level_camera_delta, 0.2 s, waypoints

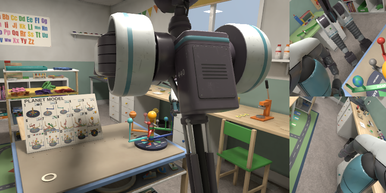R 280 185 1580, 0 100 0, -29 0 96, 119, tips 21 -14 152, 30 130 154, 6 130 155. L 180 338 1148, -1 100 -2, -11 2 99, 2, tips 24 -41 133, 27 -73 136, 8 -55 83. Camera 536, 1 20 98, 100 -3 0

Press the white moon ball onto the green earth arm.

R498499500500500500500t500500500i500500500m500500500 L504515501501500499498t500498499i500503499m500500500
